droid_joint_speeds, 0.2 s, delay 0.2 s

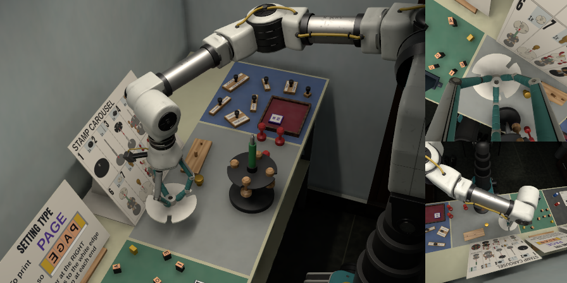R joints 82 9 -91 70 -101 84 -31, 558 99 95, 1 0 -100, 5 -100 0, 21, tips 0 -16 198, 16 9 199, -14 8 199. Torso joints 307. Base. Camera 74 830 1140, 31 -64 -70, -91 -40 -4

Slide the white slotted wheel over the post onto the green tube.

[0.26, 0.32, 0.12, 0.62, 0.23, 0.25, -0.74, 0.97, 0.000, 0.000, 0.000, 0.000, 0.000, 0.000, 0.000, 0.000, 0.000, 0.000, 0.000, 0.000, 0.00]
